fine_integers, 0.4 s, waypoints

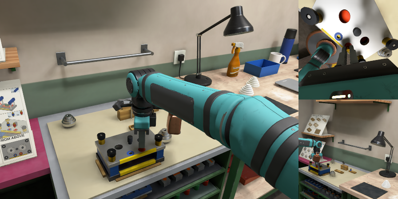R 416 -143 113, -1 -1 -100, 64 -77 0, 10. Camera 8 333 601, 56 -69 -45, -77 -64 4
41614,-14275,11322,29553,10616,-180,1043

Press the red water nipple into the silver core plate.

41558,-14223,9952,29551,10615,-181,0
